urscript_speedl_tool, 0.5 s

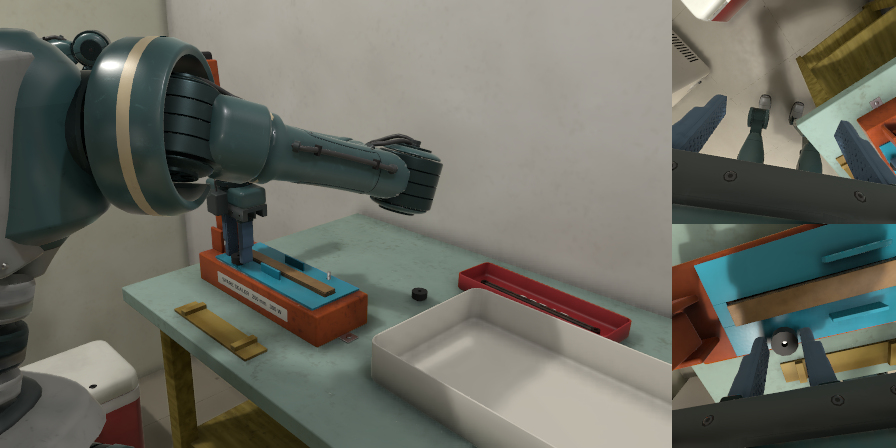R -162 380 898, 0 100 1, 66 0 -75, 33. L -423 270 1050, 0 100 0, 99 0 -12, 110. Base. Camera 462, 0 34 94, 100 0 0

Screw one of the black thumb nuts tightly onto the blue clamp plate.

speedl(in_tool([0.000, 0.000, 0.001, 0.00, -0.01, -1.84]), a=5) # right
rq_move(179) # right
speedl(in_tool([0.000, 0.000, 0.000, 0.00, 0.00, 0.00]), a=5) # left
rq_move(0) # left
set_base([0.000, 0.000, 0.000])
